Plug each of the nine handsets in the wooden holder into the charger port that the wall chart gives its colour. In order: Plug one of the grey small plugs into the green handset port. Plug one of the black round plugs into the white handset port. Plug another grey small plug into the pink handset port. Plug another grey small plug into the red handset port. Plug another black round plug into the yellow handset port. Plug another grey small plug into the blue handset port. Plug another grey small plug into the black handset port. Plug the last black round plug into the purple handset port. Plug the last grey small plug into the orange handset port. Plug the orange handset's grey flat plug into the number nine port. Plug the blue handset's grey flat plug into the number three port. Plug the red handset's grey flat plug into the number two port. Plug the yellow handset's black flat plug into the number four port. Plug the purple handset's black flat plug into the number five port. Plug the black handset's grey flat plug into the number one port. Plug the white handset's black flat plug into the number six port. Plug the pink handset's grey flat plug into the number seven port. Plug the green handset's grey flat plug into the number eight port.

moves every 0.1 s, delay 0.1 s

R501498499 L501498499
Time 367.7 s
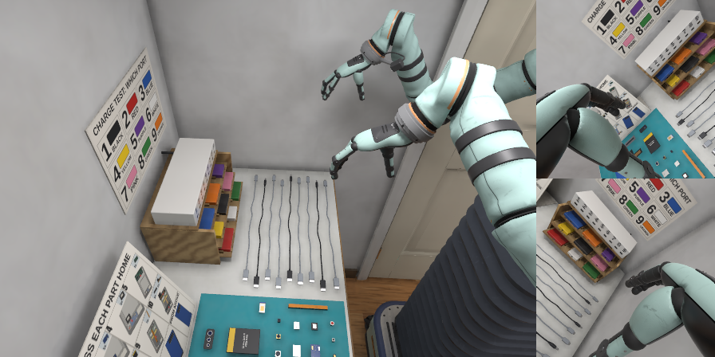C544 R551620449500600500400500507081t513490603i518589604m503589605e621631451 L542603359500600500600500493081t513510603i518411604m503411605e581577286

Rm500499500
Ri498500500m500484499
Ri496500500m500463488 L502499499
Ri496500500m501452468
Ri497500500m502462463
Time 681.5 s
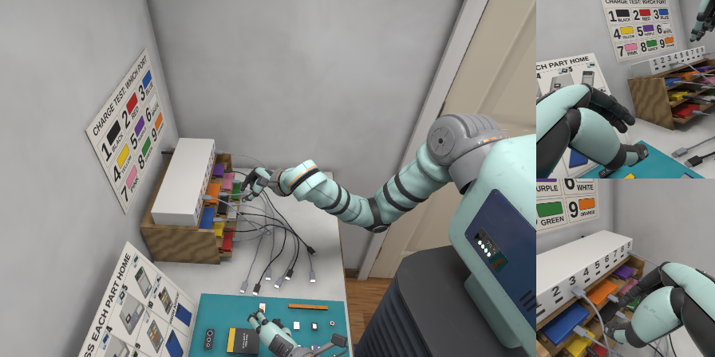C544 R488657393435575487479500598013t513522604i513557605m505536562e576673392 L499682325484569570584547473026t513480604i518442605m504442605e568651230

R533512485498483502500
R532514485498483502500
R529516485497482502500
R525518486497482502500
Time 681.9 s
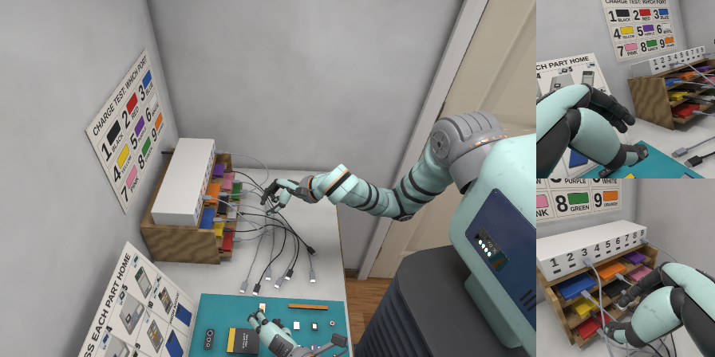C544 R502663386438572468455501589013t513522604i513557605m505536562e596673404 L499682325484569570584547473026t513480604i518442605m504442605e568650230

R520520486498483502500
R515521485498483503500
R510525485497483503500
R507529485497484502500
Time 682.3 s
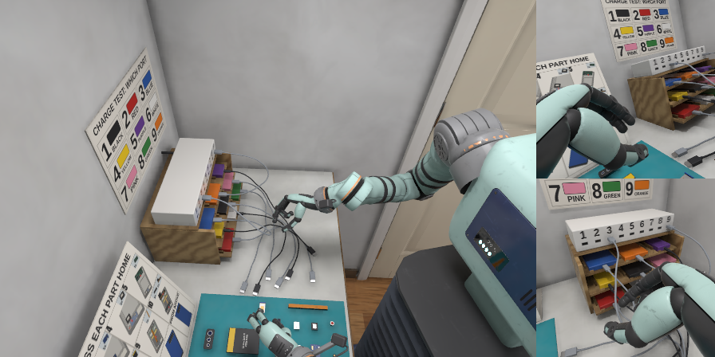C544 R508673379446569452434501575013t513522604i513557605m505536562e609667416 L499682325484569570584547473026t513480604i518442605m504442605e568650230

R505535485498484502500
R504541485498485502500e504488517
R503544485498485502500
R502545487498485502500
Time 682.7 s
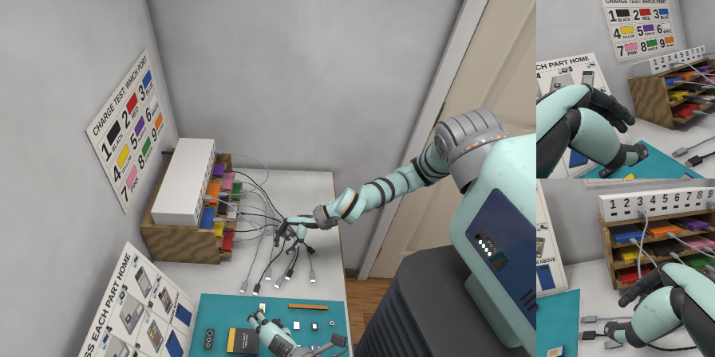C544 R510690371456566439419500559013t513522604i513557605m505536562e612662423 L499682325484569570584547473026t513480604i518442605m504442605e568650230

R501542489499488502500
R500536492499492501500
R499528494
R499521495500499500500
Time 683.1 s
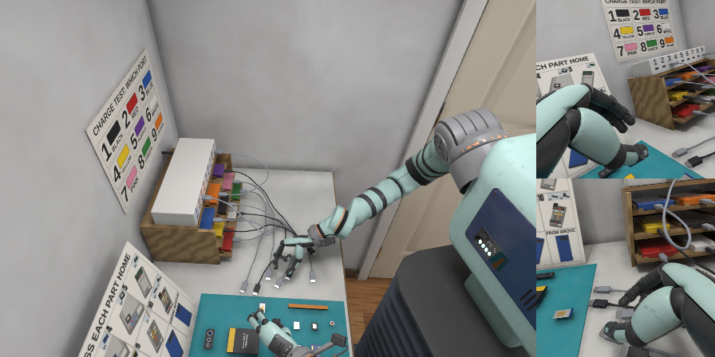C544 R509706367463564433412500548013t513522604i513557605m505536562e609664421 L499682325484569570584547473026t513480604i518442605m504442605e568650230

R499513497
R500507498
hold
R501500500
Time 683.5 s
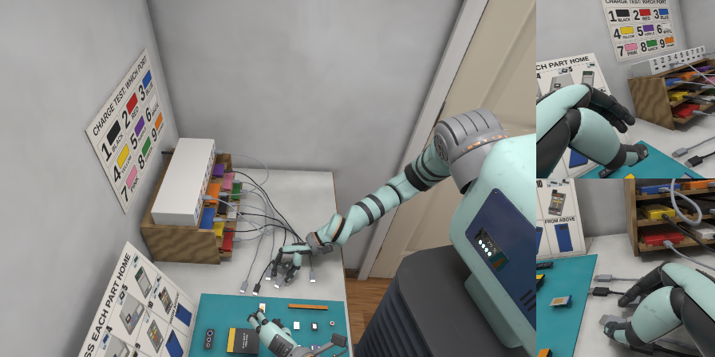C544 R509711367463564433412500548013t513522604i513557605m505536562e609665419 L499682325484569570584547473026t513480604i518442605m504442605e568650230

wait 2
Rt500502500i500498500
R500500500i500497500
R500501500499501501500t501506499i501494499m500500498
R500502500t500500501i500499500m500501500
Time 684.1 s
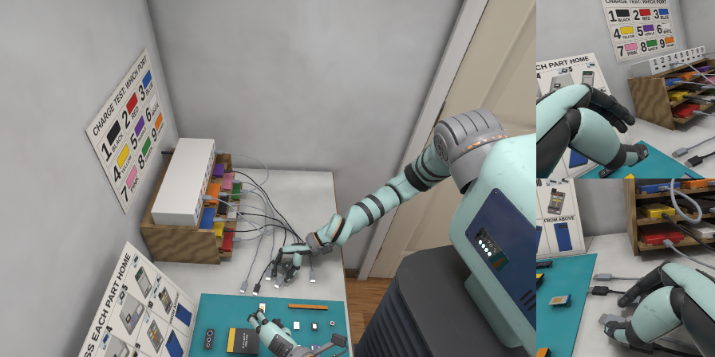C544 R509711367463564433412500548010t513523604i513555605m505536562e609666418 L499682325484569570584547473026t513480604i518442605m504442605e568650230

R501502500t500504499i500496499m500500499
R501502500t499498501i499502501m500500501
R501503500t500499500m500500501
R500503500
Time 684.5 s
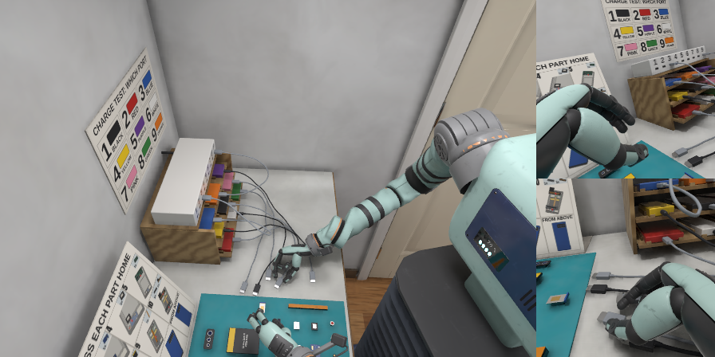C544 R509713367462563433413499549007t513525604i513554605m505536561e609666417 L499682325484569570584547473026t513480604i518442605m504442605e568650230

R501502500
R501502500
R501502500
R501502499
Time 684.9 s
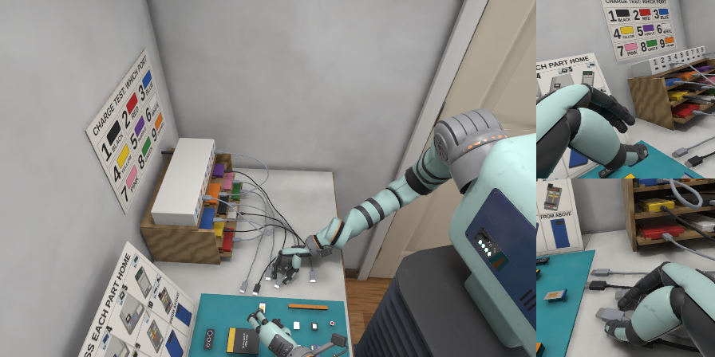C544 R509715367462563433413499549009t513524604i513555606m505537562e609667416 L499682325484569570584547473026t513480604i518442605m504442605e568650230

R501499500
R500498499i500500499
R500499499
hold
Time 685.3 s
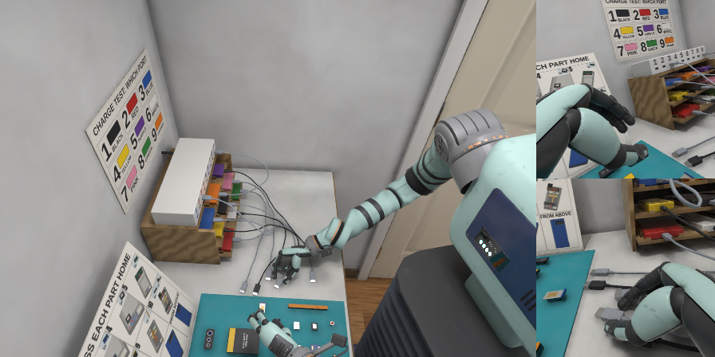C544 R508715367462563433413499549009t513524604i513555605m505537562e609667416 L499682325484569570584547473026t513480604i518442605m504442605e568650230

hold
hold
Ri500502501
R501498499t499504500i500497500
Ri500497500
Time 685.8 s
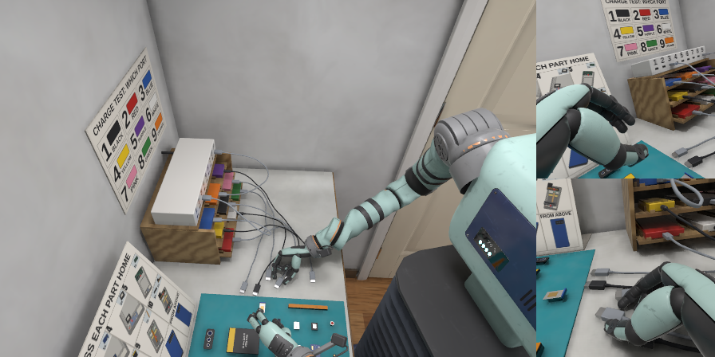C544 R508715367462563433413499549010t514524604i513555605m505537562e609667416 L499682325484569570584547473026t513480604i518442605m504442605e568650230

Ri500495500
R501499500t499504500i500496500
Rt499500500i499500500
R501500500t500504499i501497499m500500499
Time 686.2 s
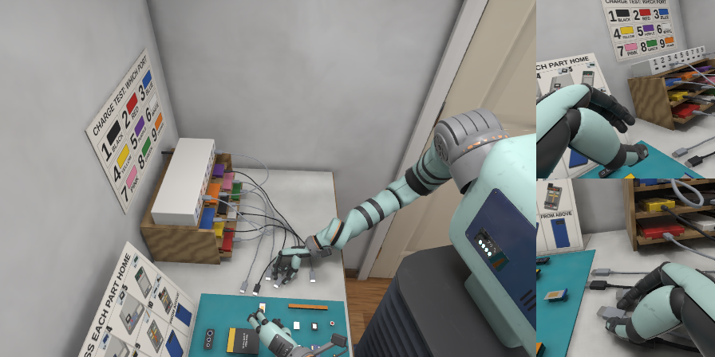C544 R509715367462563433413499549005t514527605i513552605m505537562e609667416 L499682325484569570584547473026t513480604i518442605m504442605e568650230

Rt500507498i501494498m500500497
Ri501493498
Rt499508498i501492498m500500497
R500500500i501493498m500500497
hold
Rm500500497
hold
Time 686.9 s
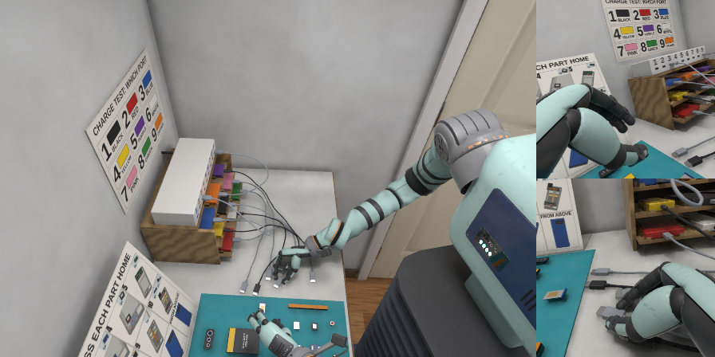C544 R508715367462563432413499549004t514527604i513551605m505537556e609667416 L499682325484569570584547473026t513480604i518442605m504442605e568650230

hold
R501498499m500500498
R501495499
R500490500t499507498i501494498m500500498
R501484500500501500500t500504499i500497499
R502479500500503500500m500500501
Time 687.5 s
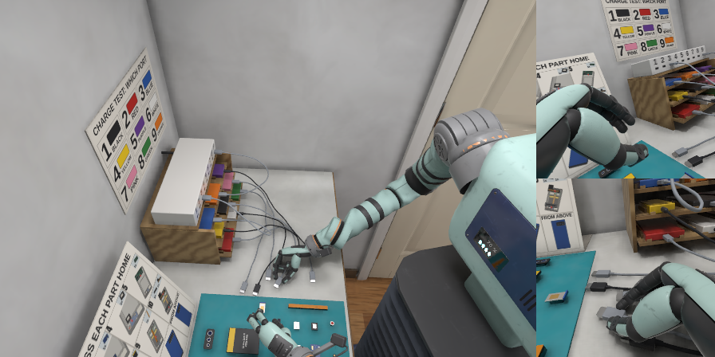C544 R508712367462563433413500549004t513528604i513551605m505537554e609666417 L499682325484569570584547473026t513480604i518442605m504442605e568650230

R502474499501505500500m500500502
R501470498502506499500
R501467499502508499500e505503493
R500467499501510499500
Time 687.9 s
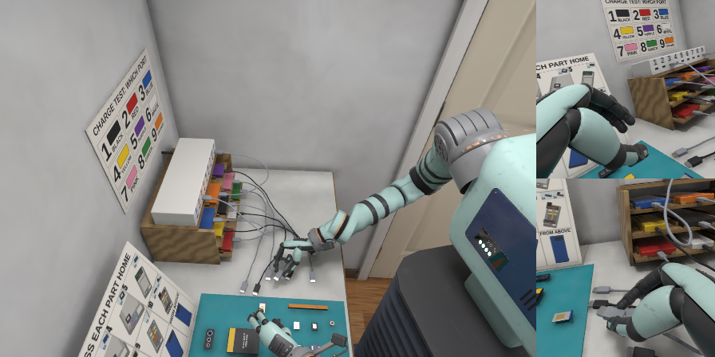C544 R509701367457565437417500556004t513528604i513552605m505537556e612667415 L499682325484569570584547473026t513480604i518442605m504442605e568650230

R498468500501513499500t501505499i501494499
R496468501501515499500t501506498i501494498
R495469501501515499500t501507498i501493498m500500499
R492471503501515499500t501508498i501492498m500500498e489512469
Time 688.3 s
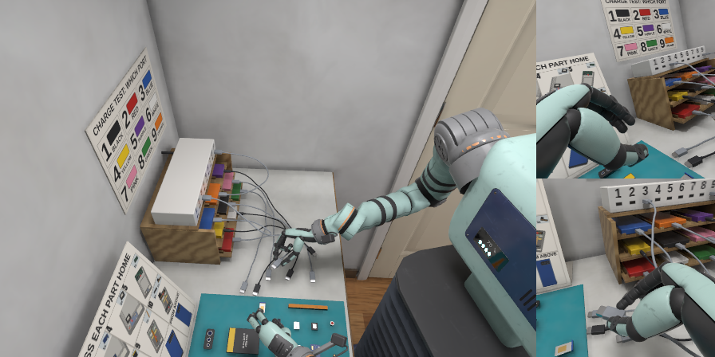C544 R507687368447567447430500571004t513528604i513551605m505537556e613672402 L499682325484569570584547473026t513480604i518442605m504442605e568650230

R490472504501515499500e480509478
R488474505501515499500m500501498e474508482
R486476506502515499500e471507481
R485480507502515499500e470506481
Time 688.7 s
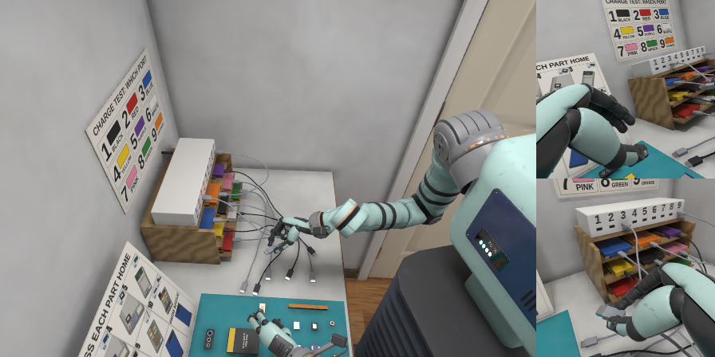C544 R502676370438568461447501585004t513528604i513551605m506538554e603675394 L499682325484569570584547473026t513480604i518442605m504442605e568650230

R485483508501515499500e470504484
R483486512501515499500e467501490
R480486516501515499500e464498496
R476488520501514499500t501507498i501494498e462496501
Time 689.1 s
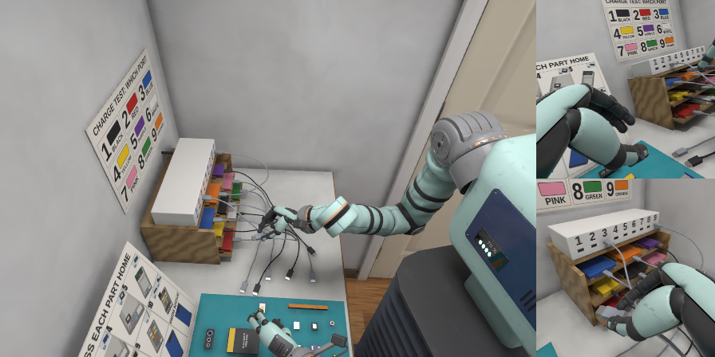C544 R494669376433570477468500595004t513528604i513551605m506538553e588676390 L499682325484569570584547473026t513480604i518442605m504442605e568650230

R474489522500514499500i501493497e462494503
R473491523500514499500e464493497
R472492521501514499500e467492491
R472496518501512500500i501493498e470491492
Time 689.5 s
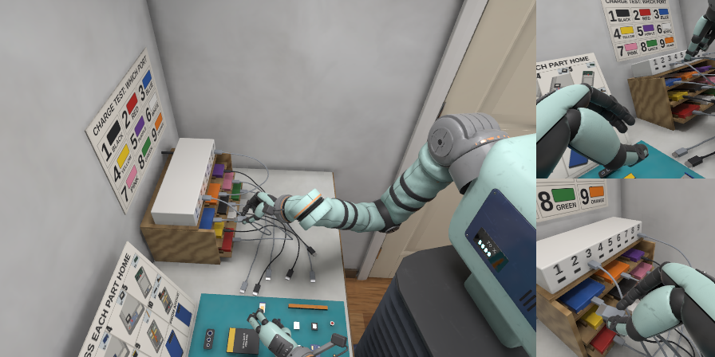C544 R482666386431571492488500599004t513528604i513551605m506538553e573673389 L499682325484569570584547473026t513480604i518442605m504442605e568651230

R473499515501510500500e473491495
R476502513500507500500e477491498
R479503510500505500500
R483504507500503500500
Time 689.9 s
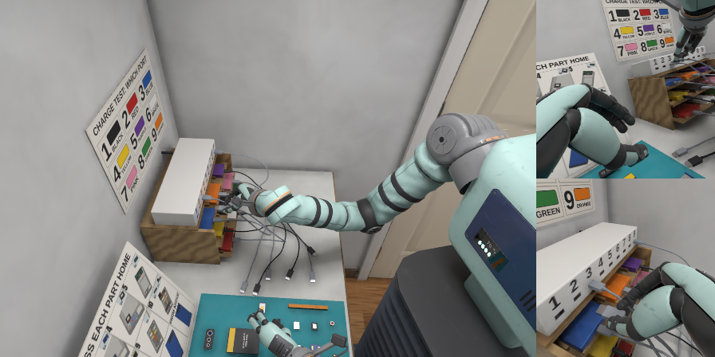C544 R470666393431572502502500600000t514532604i514547604m506538553e563669387 L499682325484569570584547473026t513480604i518442605m504442605e568650230

R486504505500502501500t500503499
R502498500500500500500t499497501i499504502m500499509
R508495497t499499502i500502502
Rt499500502i500501502
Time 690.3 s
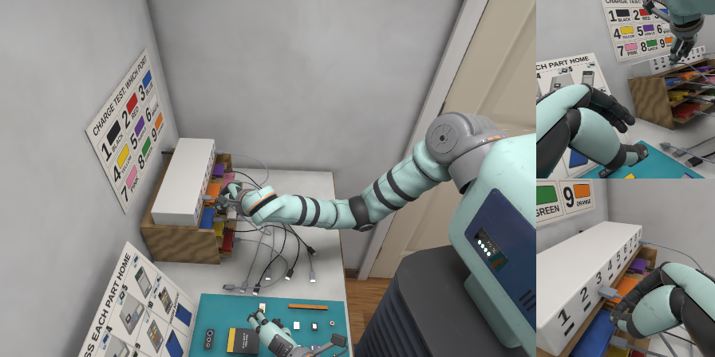C544 R467667394431572503504500600000t514533603i514547604m506537557e561669387 L499682325484569570584547473026t513480604i518442605m504442605e568651230

Rt499502501i500497501
Rt499504500i500496500
Rt500501500
R503497498t500498500i500500499 L501498498
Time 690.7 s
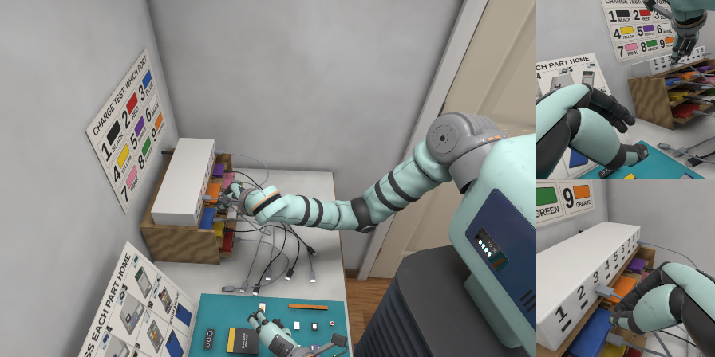C544 R467667394431572503504500600000t512535605i514546606m506537562e561669387 L499682325484569570584547473026t513480604i518442605m504442605e568650230

R505495495t500499500i500499500 L502498495
R508493490500499499500t500496500i499504500 L502498490
R512491484499499499500t500499500i500501500 L502499486
R514491477499499498500t500494500i499506500e502502484 L502499485
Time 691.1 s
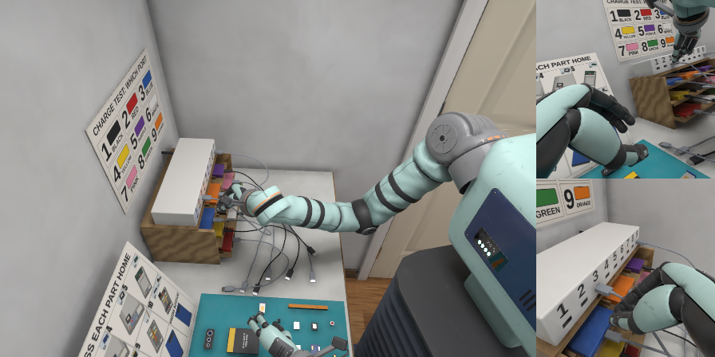C544 R470665391432573502503500600000t512532605i513546606m506537562e562669383 L499682322484569570584547473026t513480604i518442605m504442605e569649227

R513493472499499498500t500498500i500503500 L502499485
R512500468498498498500t500495500i499505500 L502498485
R511508465498498498500t500499500i500501500 L502498485
R509516465498499498500t500495500i499505500e507501482 L501499488
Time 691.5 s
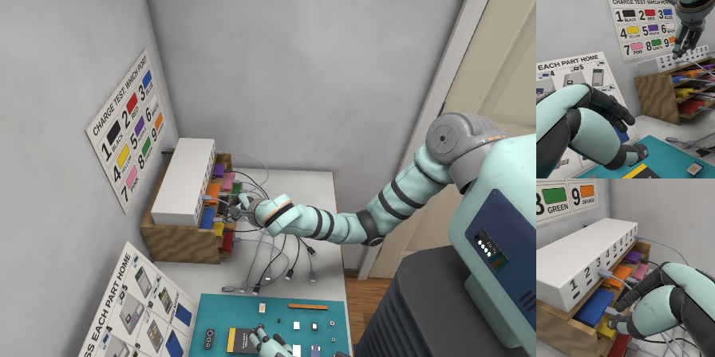C544 R475665378434575499501503600003t512528605i513551606m506537562e565671374 L499682316484569570584547473026t513480604i518442605m504442605e571647222

R507522467498499497500t500499500i500501500e507501487 L501499492
R505525473t501495500i500505500 L501499495
R503527480499498498500
R501529487498498498500 L501498501
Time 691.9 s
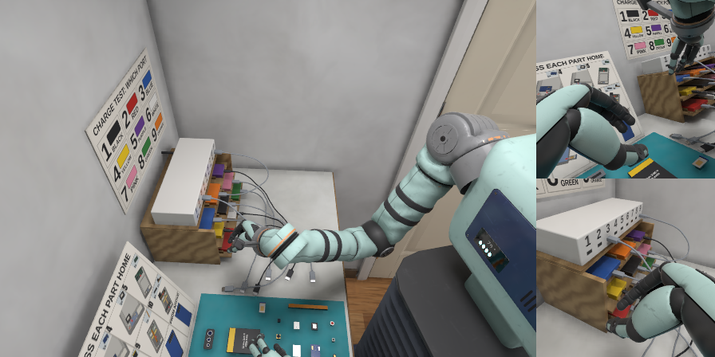C544 R477675364436577497500504600008t513525605i513554606m506537562e568671369 L499682312484569570584547473026t513480604i518442605m504442605e571646220

R500531491t500498500
R500534494499499499500e502502507
R500537495e500501510
R499537497e499501508
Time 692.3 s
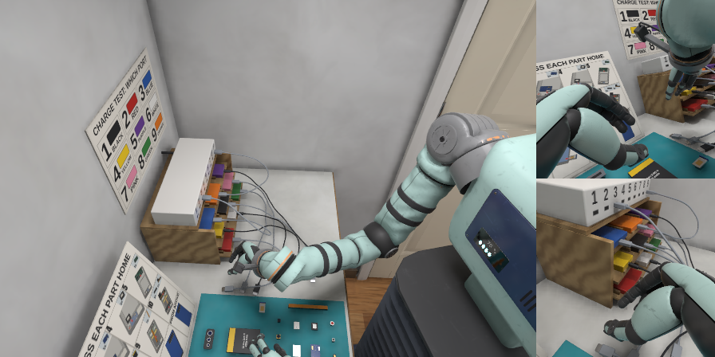C544 R477691360438578495498506600011t513523605i513556606m506537562e569672372 L499682312484569570584547473026t513480604i518442605m504442605e571646220

R499536499499499499500e498500507
R499532500e497500506
R498525501e496498504
R499517501e496498503
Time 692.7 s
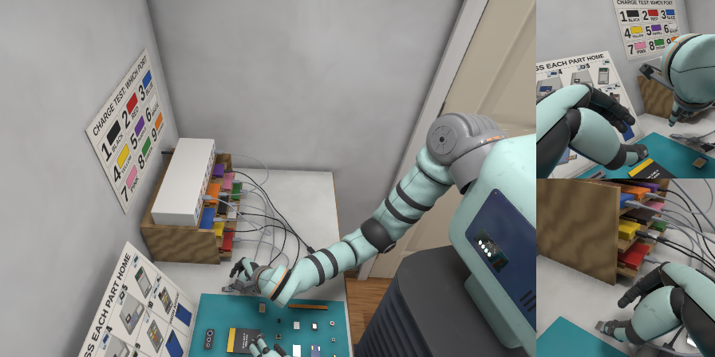C544 R476706359438579494498506600011t513522605i513556606m506537562e568672374 L499682312484569570584547473026t513480604i518442605m504442605e571646220

R500510501
R500505501
hold
hold
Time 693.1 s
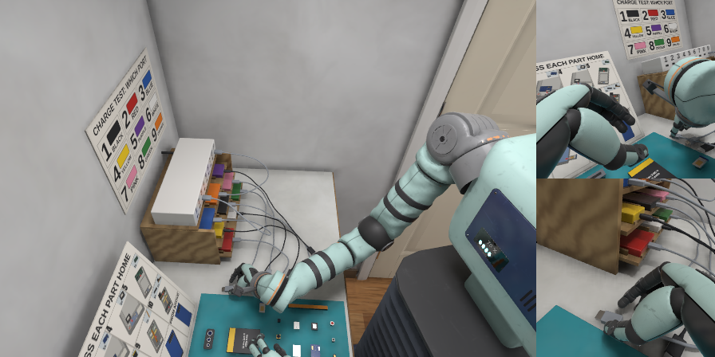C544 R475711360438579493498506600011t513522605i513556606m506537562e568671375 L499682312484569570584547473026t513480604i518442605m504442605e571646220

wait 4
R501499501
hold
hold
Rt500501500i500499500
hold
R500500500500501500500
R500501500
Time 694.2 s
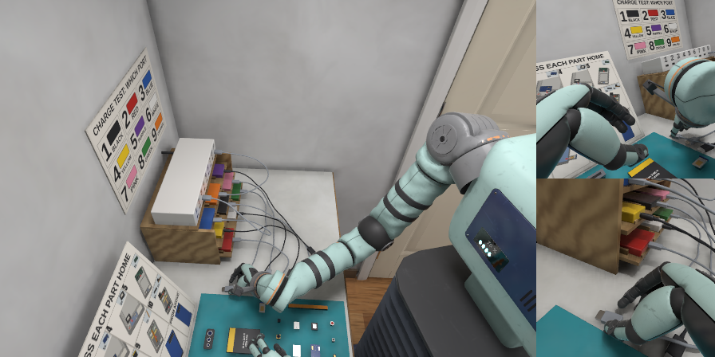C544 R475711360438579494498507600010t513523605i513555606m506537562e567671374 L499682312484569570584547473026t513480604i518442605m504442605e571646220

R500502500500501500500
R501502501
R501502501
R501502501
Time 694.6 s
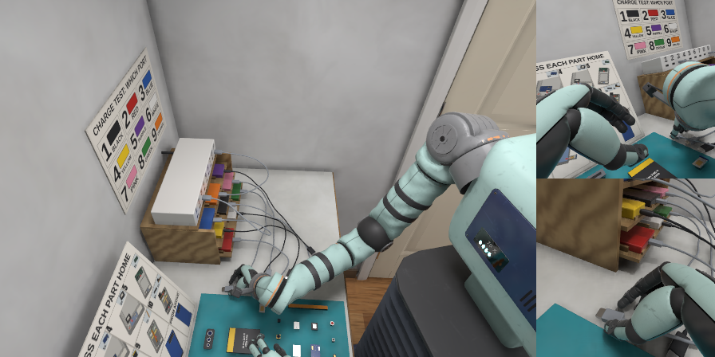C544 R475713360438579494499507600010t513523605i513555606m506537562e567671374 L499682312484569570584547473026t513480604i518442605m504442605e571646220

R500502501
R501502500
R501502500
R501502500
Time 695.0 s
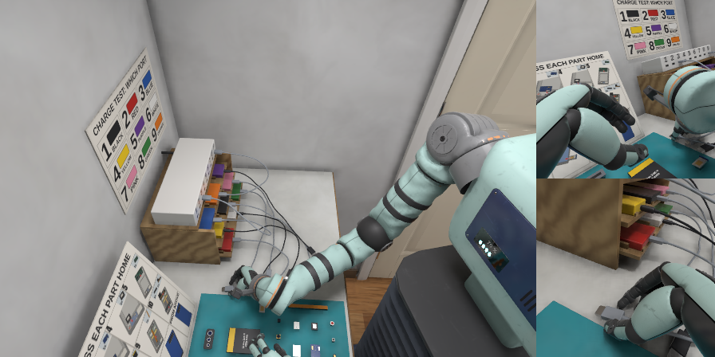C544 R475714360438579494499507600010t514524605i513555606m506537562e567671374 L499682312484569570584547473026t513480604i518442605m504442605e571646220

R501498500t498500500
R500498501
hold
hold
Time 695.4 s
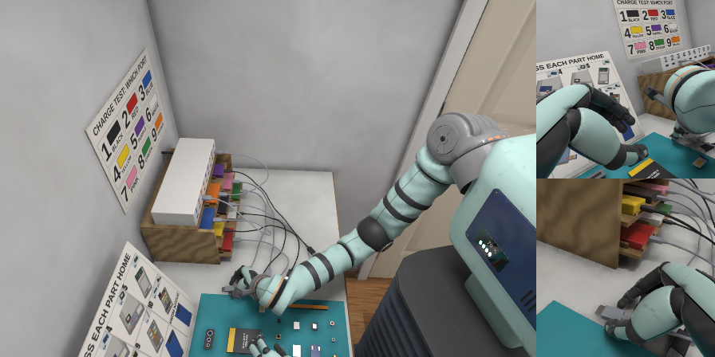C544 R475714360438579494499507600010t513524605i513555606m506537562e567671374 L499682312484569570584547473026t513480604i518442605m504442605e571646220

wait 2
Rt499504500i500496500
Rt499506500i500494500
Ri500494500
Rt499507499i500493499
